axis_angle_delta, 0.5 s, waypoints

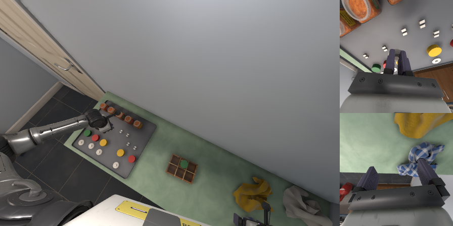R 50 -400 171, 0 0 -100, 0 -100 0, 94. L 310 437 117, 0 0 -100, -73 -68 0, 12. Base. Head 15 69. Camera 214 15 883, 35 9 -93, 26 -97 0

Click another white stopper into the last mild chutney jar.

left position: 10.1 0.3 2.6; rotation: 0.01 0.00 1.00 25.6; gripper: 0.0
base: 0.0 0.0 0.0
head: 0.1 0.0
